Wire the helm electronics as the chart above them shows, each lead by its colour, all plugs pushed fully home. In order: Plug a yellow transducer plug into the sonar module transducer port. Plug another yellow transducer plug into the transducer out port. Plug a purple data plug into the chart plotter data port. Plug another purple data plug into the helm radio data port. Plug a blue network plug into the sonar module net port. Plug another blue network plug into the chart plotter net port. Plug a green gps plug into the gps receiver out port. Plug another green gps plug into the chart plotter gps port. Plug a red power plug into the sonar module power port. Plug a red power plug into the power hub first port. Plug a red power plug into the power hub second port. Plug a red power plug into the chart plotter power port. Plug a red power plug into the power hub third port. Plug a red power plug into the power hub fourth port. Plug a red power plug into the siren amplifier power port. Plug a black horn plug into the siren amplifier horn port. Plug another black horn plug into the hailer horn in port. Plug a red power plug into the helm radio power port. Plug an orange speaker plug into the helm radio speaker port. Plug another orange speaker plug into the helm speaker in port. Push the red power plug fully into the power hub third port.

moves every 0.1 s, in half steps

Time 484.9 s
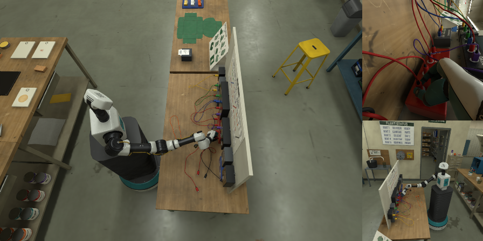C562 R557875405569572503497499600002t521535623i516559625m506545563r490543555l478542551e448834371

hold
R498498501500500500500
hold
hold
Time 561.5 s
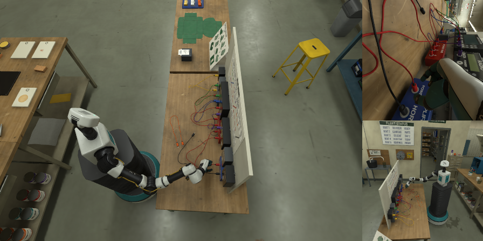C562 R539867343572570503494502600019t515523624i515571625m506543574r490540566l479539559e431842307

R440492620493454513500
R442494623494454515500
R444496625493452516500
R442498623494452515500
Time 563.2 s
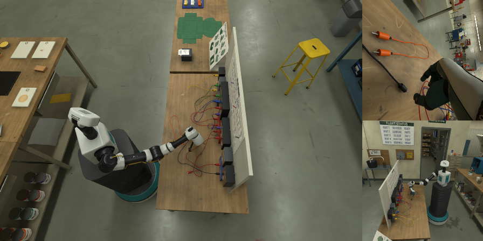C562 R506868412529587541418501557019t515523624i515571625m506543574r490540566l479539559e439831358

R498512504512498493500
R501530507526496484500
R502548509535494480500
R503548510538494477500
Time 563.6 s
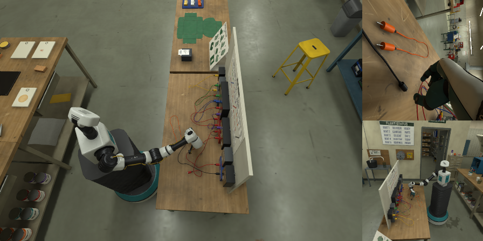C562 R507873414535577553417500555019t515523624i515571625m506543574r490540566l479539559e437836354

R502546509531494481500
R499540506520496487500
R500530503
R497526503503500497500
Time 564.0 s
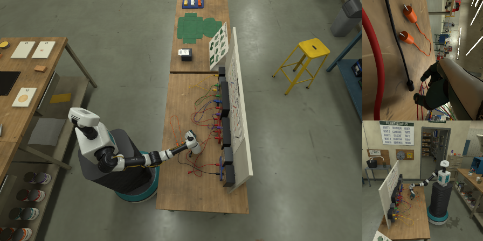C562 R508881416540565565415500553019t515523624i515571625m506543574r490540566l479539559e436839351

R497522500
R496522501
R497516500
R497510503
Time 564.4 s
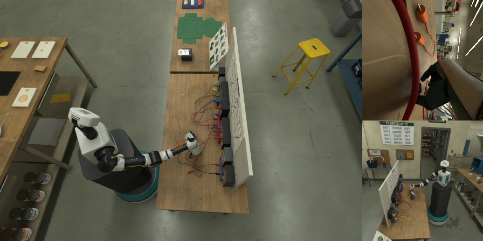C562 R508886416540564565415500553019t515523624i515571625m506543574r490540566l479539559e436839351

hold
hold
R497496500
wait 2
Rt500504500i500495500
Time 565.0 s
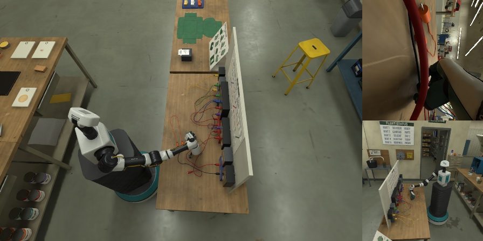C562 R508887416540564565415500553019t515523624i515571625m506543574r490540566l479539559e436839352

hold
Rt500504500i500495500
Rt500503500i500495500
Rt500503500i500495500
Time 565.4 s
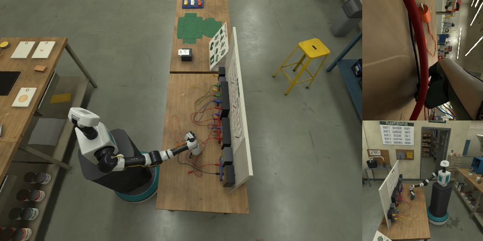C562 R508887416540564565415500553012t515527624i515566625m506543574r490540566l479539559e436838352

Rt500503500i501495500
Rt500504500i501495500
Ri501495500
Rt499504500i500495500
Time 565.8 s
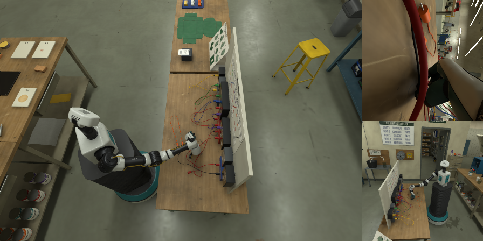C562 R508887416540564565415500553006t515531624i516560626m506543574r490540566l479539559e436838352

Rt500505499i500494498
Rt502517494i503483493m500500498r500501498l500500498
Rt503521492i504480491m500500497r500500497
Rt502516495i503485494m500500497l501500497
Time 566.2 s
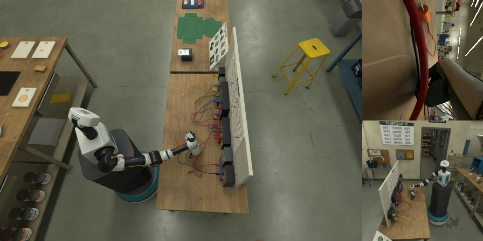C562 R508887416540564565415500553004t515532624i516558625m507543573r490540565l479539558e436838352

Rt502516495i502484494m500500497r500500497l501501497
Rt502520493i502480492m500500497r500500497
Rt502516495i502484494m500500497l500501498
Rm500500497r500500497l500500498
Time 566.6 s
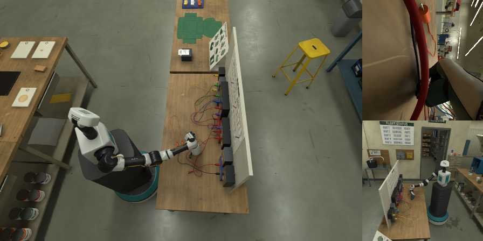C562 R508887416540564565415500553003t515532624i516558625m507544569r490540561l479540555e436839352

R498492501m500500497l500500498
R497478500m500500497r500501497l500501498
R497460500
R497446500m500501497r500501498l500501498
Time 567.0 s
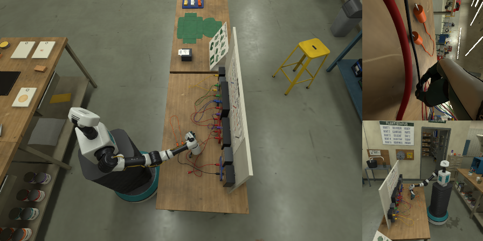C562 R508884416540564565415500553004t515532624i517558625m507544565r490541558l478541552e436839351

R496436498
R492424491500500503500
R488412479499500506500r500501499
R484396461499500508500t503518494i502482493
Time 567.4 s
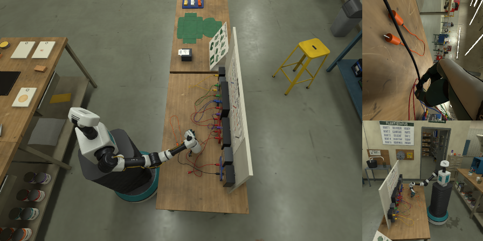C562 R507870414539565565415499553004t515532624i517558625m507545563r490541557l478541551e435841348

R479386448497500512500t503522492i503478491r499502499
R475380440497502512500t504525490i504475489
R474382439496504511500t504529488i505472487
R474382436493504511500t505532486i505469484
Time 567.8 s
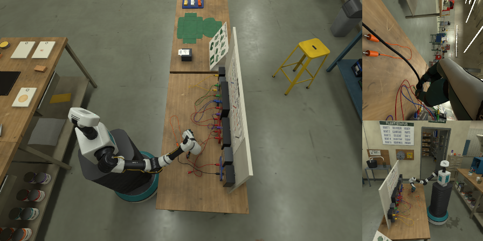C562 R503847402536569563416494555003t515533624i517558626m507545563r490543556l478541551e438840338

R472384433493504511500t505535483i506467481
R471390426490506510500
R471396416489508509500
R472406407488510510500
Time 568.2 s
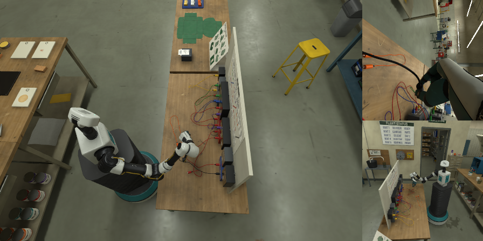C562 R497826387534575556419492559003t515533624i516558625m507545563r489543556l478541551e442834325

R471414400486510508500
R471424393485512510500
R471432390483512508500
R473438386483514508500
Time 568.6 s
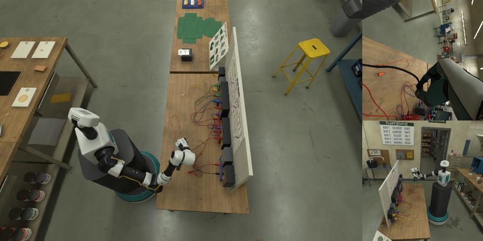C562 R492812366533583545425494566003t515533624i516558625m507545563r489543556l478541551e444824304

R476444381482516509500
R482454379482518509500
R487462375481520508500
R495476376481520508500t505531486i506470484
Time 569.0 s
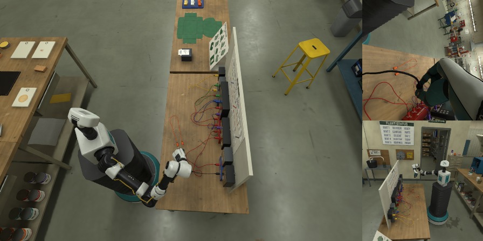C562 R488803341533589531434499575003t515533624i516558625m507545563r489543556l478541551e438810283

R505488375481522508500t504524490i505476489m500501499l500501500
R519504377483526508500t503520493i503481492
R533518384484528505500t503516495i503484494
R550536399487532500500t502516495
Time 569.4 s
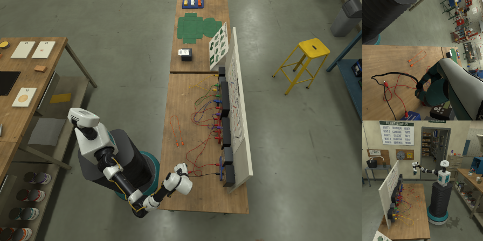C562 R492804315532593514448505585004t516532624i516558625m507546562r489543556l478542551e430800271

R566550422491534495500t503520493i504481492
R580562459496538485500t503524491i504478490m500500501
R590570494501538476500t503527489i504474488
R597576525505536465500t504530487i503471485
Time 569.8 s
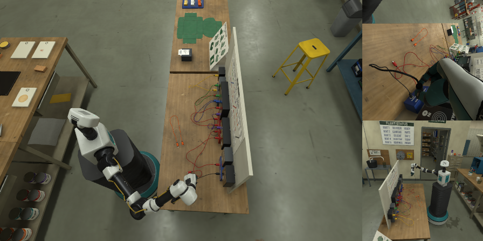C562 R508816304542591503471511595004t516532624i516558625m507546563r489543556l478542551e427801269

R596574543509534460500t504534484i506469483
R593576556515534455500t505535483i507467482
R588572558518532452500
R578562550518526455500
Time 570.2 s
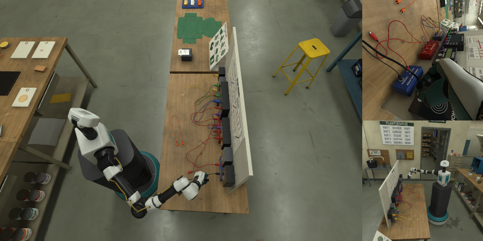C562 R527831312565576497496507600003t516533624i516558625m507546563r489543556l478542551e425812271

R570548539515518465500
R559532522508510478500
R548520512504504489500
R533508507
